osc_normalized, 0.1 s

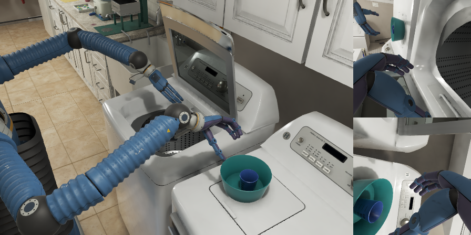R 752 -786 1130, 41 -61 -68, 86 50 8, 105, tips 15 -19 141, 23 101 142, 6 101 142, -11 102 137. L 815 -282 1053, 64 -7 -77, 11 99 0, 116, tips 15 27 139, 23 -111 142, 6 -111 142, -10 -112 138. Camera 159 -1416 1848, 42 70 -58, 86 -52 0

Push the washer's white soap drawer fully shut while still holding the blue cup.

done
